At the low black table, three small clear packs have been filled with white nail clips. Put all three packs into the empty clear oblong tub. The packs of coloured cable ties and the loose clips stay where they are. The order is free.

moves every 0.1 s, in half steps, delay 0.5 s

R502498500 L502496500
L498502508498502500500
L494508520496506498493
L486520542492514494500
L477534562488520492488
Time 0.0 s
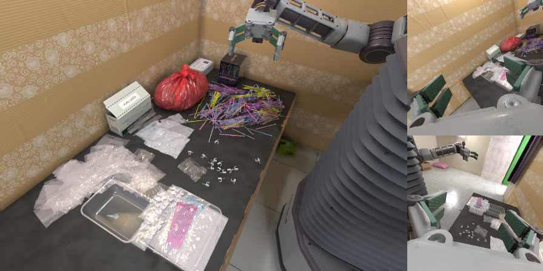C544 R537559397474531409405508530112e649561434 L508556232444517581583515554112e630573222

L471546576484526490500
L467548584482528488495
L467548586482528488500
L467550584482528488494
L467550584482528488500
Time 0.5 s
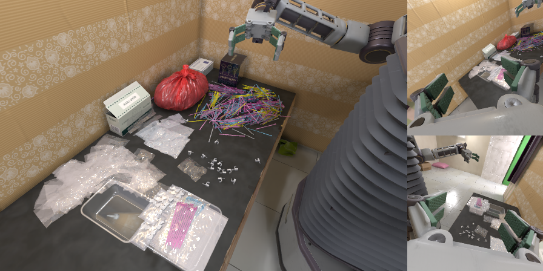C544 R537559396474531409405508530112e649561433 L504563243455525586589514543099e625572219

L467548584482528490494
L469548582482526490500
L469546580482526490500
L469544576484526490495
L471538570486522490500
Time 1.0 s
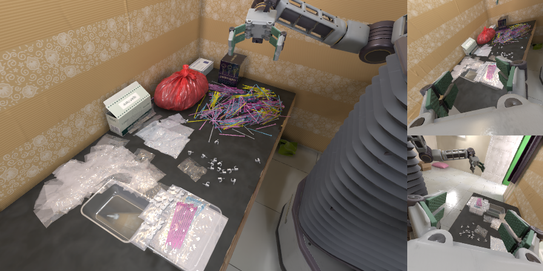C544 R537559396474531409405508530112e649561434 L495576263481541589598508518089e605568213

L475536564486520492494
L475534562486520492500
L475534562486520492500
L475532560486520494496
L477532558488518494500e433488577
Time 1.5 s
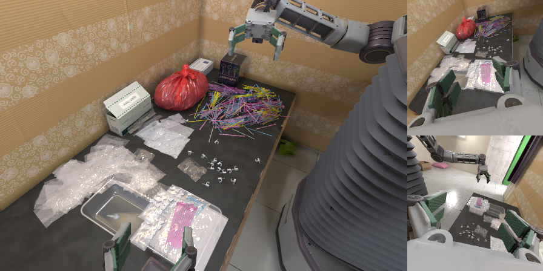C544 R537559397474531409405508530112e649561434 L486589284508554584600498492078e581563218

L477530556488518494500e437486585
L481526552488516494500
L484518540490512496500
L490510526494508498500
L498502512496504500497
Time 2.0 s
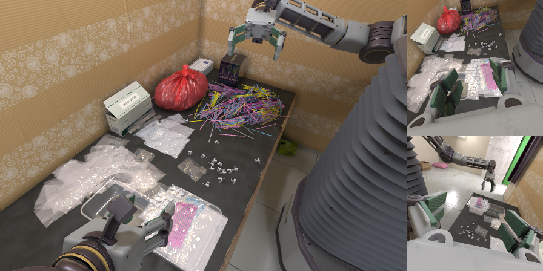C544 R537559397474531409405508530112e650561434 L479600301528561574596489473068e561559234

R502496500 L502498502
hold
hold
hold
hold
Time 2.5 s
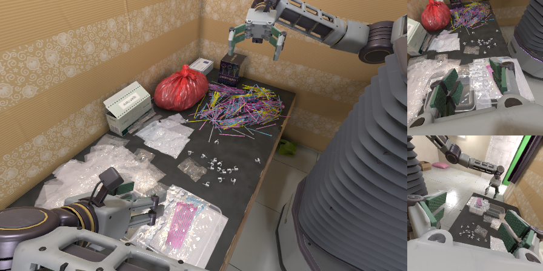C544 R537559397474531409405508530112e650561434 L475605310538565566592483464068e551554248

L502496500
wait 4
L504494500
hold
hold
hold
L502504506
L506514512500498500492
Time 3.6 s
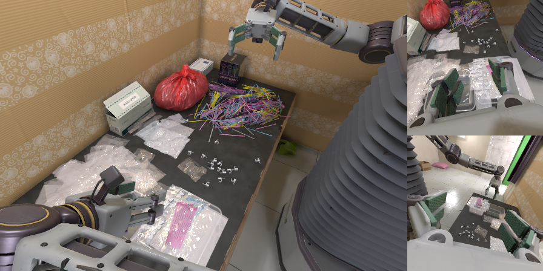C544 R537559397474531409405508530112e649561434 L476605310538565566592483464065e551555247

L510530520
L510540524500498500489
L510542524
L508538518500498502500
L506530510
L504522504
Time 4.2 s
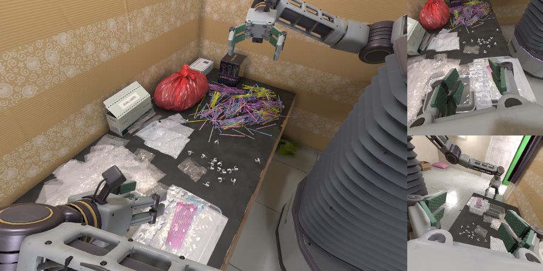C544 R537559396474531409405508530112e649561434 L477609312537565566592483465057e552556249

L502514502
L502508502
L502500502
L502496500500500500460
L502496500500500500460
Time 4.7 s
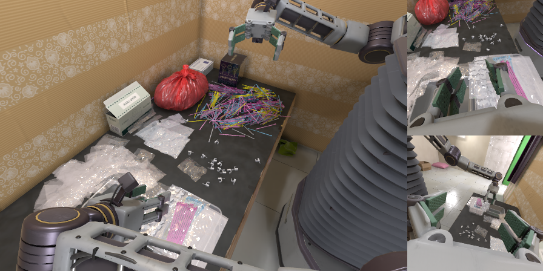C544 R537559397474531409405508530112e649561434 L478618316537565567592483466054e552557253

L500496502500500500460
L498494502500500500490
L498494502500500500491
L500494502500500502493
L502496500500500502492
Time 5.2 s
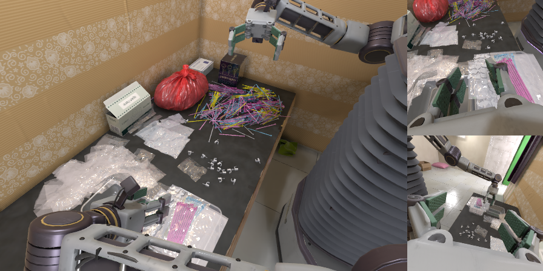C544 R537559397474531409405508530112e650561434 L478620316537565567592483466045e552557254

L502496498500500500495
hold
hold
hold
hold
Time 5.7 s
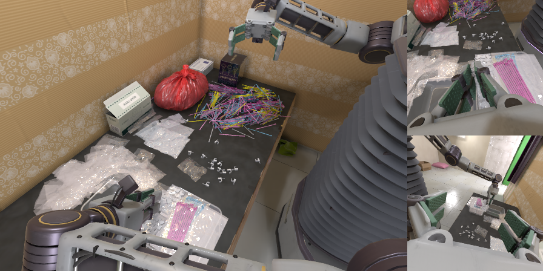C544 R537559397474531409405508530112e649561434 L477620317536565567592483466003e551557255

L502490500
L502482500500498502500
L500474498500496504500
L500468498502492506500
L498466498502488510500
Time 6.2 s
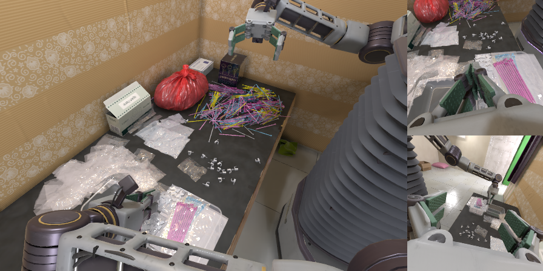C544 R537559397474531409405508530112e649561434 L477620317537565567592483466001e551556255

L496466498504484514500
L498468498504482516500
L498470496504480516500
L498476498504484512500
L500482500504492506500
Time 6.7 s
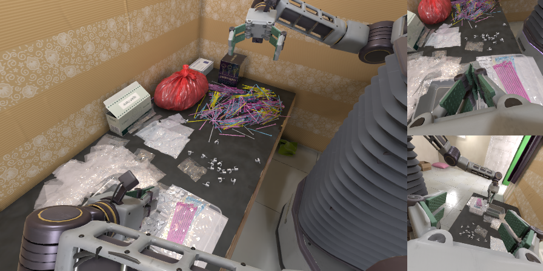C544 R537559397474531409405508530112e649561434 L477614316529567569595488471001e555560249

L500490500502496504500
hold
L502498500500500500500
hold
L502496500
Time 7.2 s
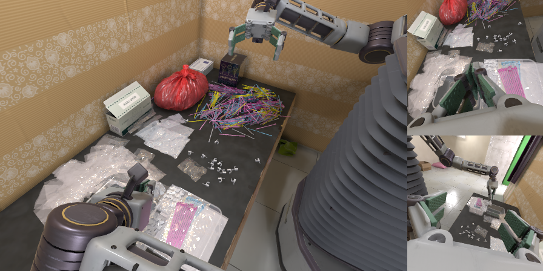C544 R537559397474531409405508530112e649561434 L476608316512567573599499485001e564564240

hold
hold
hold
hold
hold
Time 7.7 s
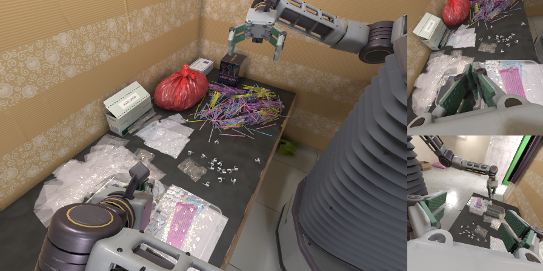C544 R537559397474531409405508530112e649561434 L476608316511567574599500485001e564565240

L494498502500494500500
L486500504498488500500
L476504508496480500500
L466506510494474500500
L460508512494468500500
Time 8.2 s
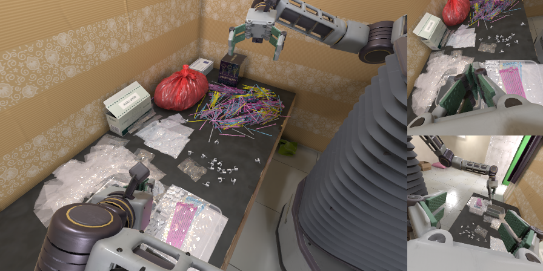C544 R537559397474531409405508530112e649561434 L476608316511567574599500485001e564565240

L458506514494466500500
L456506514494466500500e494498514
L456506512492466500500
L458508512492466500500
L460512514494466500500
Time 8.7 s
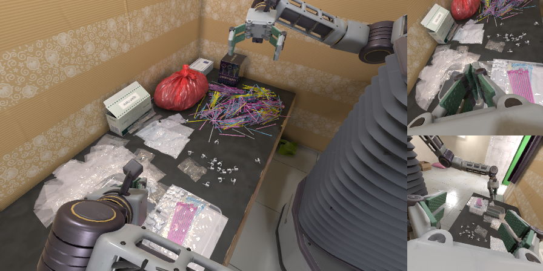C544 R537559397474531409405508530112e649561434 L468610318497570572600499505001e564565242

L466528514494472500500
L472544512492478500500
L484562510492488500500
L494570506494494498500
L502566500496498498500
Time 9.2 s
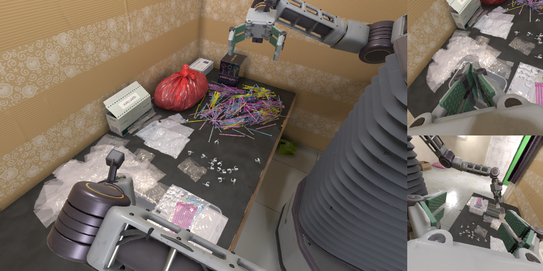C544 R537559397474531409405508530112e649561434 L457613321479574564595499532001e562565247

L502550496496500500500
L504534494
L504518494498500500500
L504506498
L502498500500500500530
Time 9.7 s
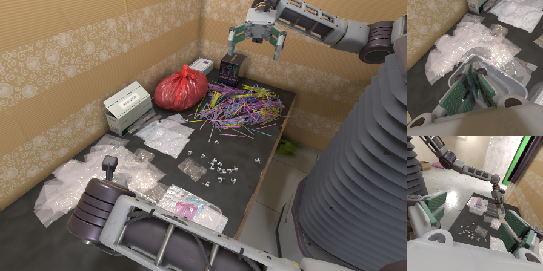C544 R537559397474531409405508530112e649561434 L452630323473578556589499545001e560565256

hold
hold
hold
hold
hold
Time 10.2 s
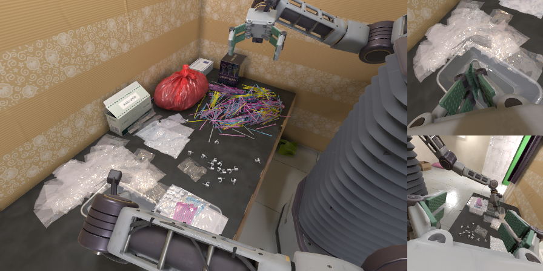C544 R537559397474531409405508530112e650561434 L453636322473579555590500544002e560565257

L502484498
L504470496
L506446490500498502500
L512428484502498502500e512502456
L522420476506500502500
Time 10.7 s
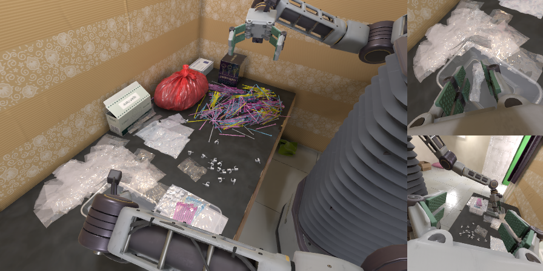C544 R537559397474531409405508530112e650561434 L452636322473579555590500544036e560565257

L536430468508502504503
L554448463512500506503e549508423
L568464459514500506500e563508417
L574474459516502506500e567502417
L576480461516502506500e571500425
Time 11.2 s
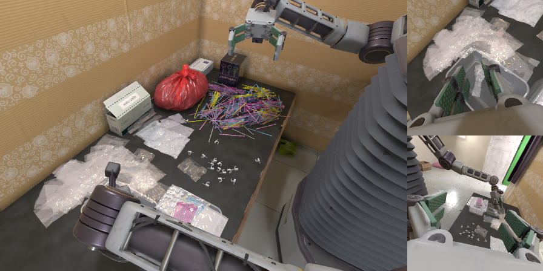C544 R537559397474531409405508530112e649561434 L455622319471577556589500546036e564567247

L562484467514502506500
L544488476510502504500
L524492488
hold
hold
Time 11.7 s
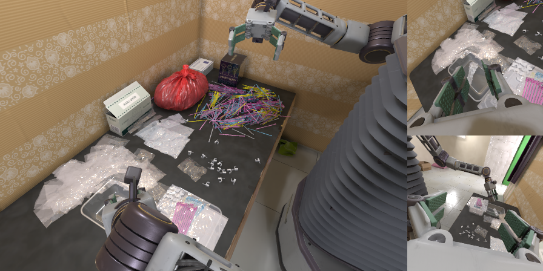C544 R537559397474531409405508530112e649561434 L470612309467569564589501546039e581568225

hold
hold
hold
L502498498
hold
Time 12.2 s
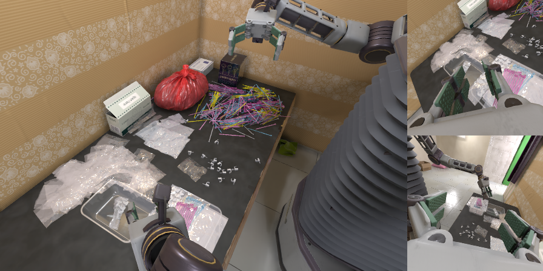C544 R537559397474531409405508530112e649561434 L478611305465565568589500545039e588568221

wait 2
L500506502
L500516502
L500528504
L500534504
L500532504
L500524502
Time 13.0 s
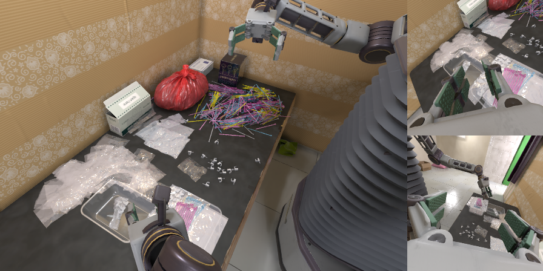C544 R537559397474531409405508530112e649561434 L478612305466565568589500545039e588568221

L500514502502500502500
L500508502
L500502500
hold
hold
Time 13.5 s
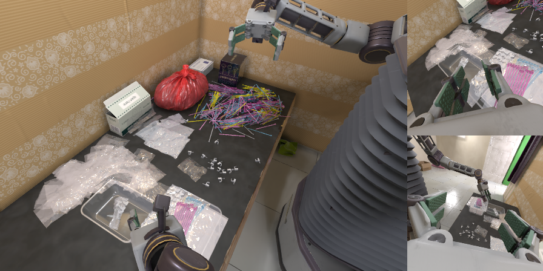C544 R537559397474531409405508530112e649561434 L478621306466565568589500545039e588570224

L502496500500498500490
L502496500500500500490
L502498500500500500490
L500498500500500500490
L500496500500500500490
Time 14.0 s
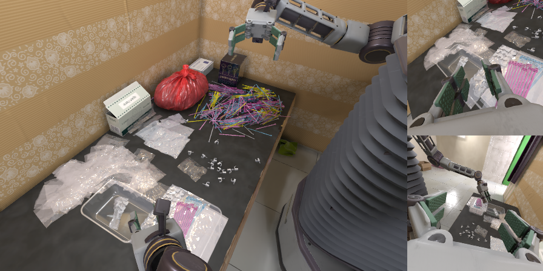C544 R537559397474531409405508530112e649561434 L477622306465564569589500545039e588571225

L500496500500500500490
L502496500498500500492
L502496500498500500495
L502496500500500500500
hold
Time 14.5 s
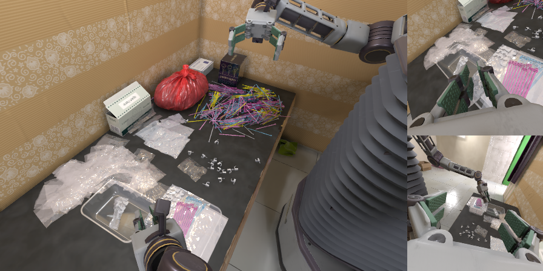C544 R537559397474531409405508530112e649561434 L477622306465564569589500545014e588571225

hold
hold
hold
hold
hold
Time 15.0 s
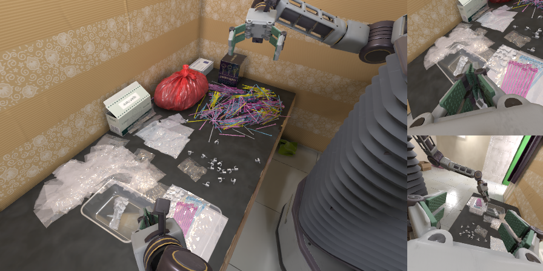C544 R537559397474531409405508530112e649561434 L477622306465564568589500545001e588571225

hold
hold
hold
hold
hold
hold
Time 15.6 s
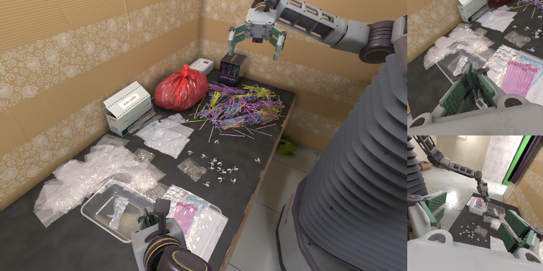C544 R537559397474531409405508530112e649561434 L478622306465564568589500545001e588571225

hold
hold
hold
hold
hold
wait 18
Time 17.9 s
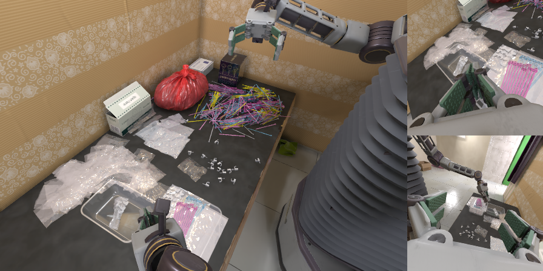C544 R537559397474531409405508530112e649561434 L478622306465564568589500545001e588571225

hold
hold
hold
hold
hold
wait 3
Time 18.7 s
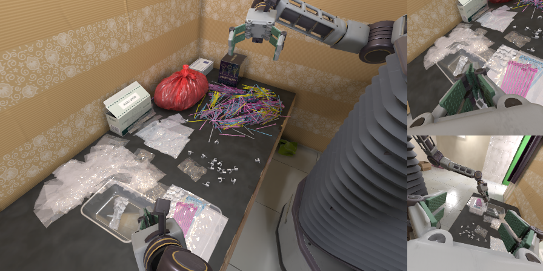C544 R537559397474531409405508530112e649561434 L478622306465564568589500545001e588571225

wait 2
L498490502
L496480504
L490462506498500500500
L484450510496500498500
L484454510494500498500
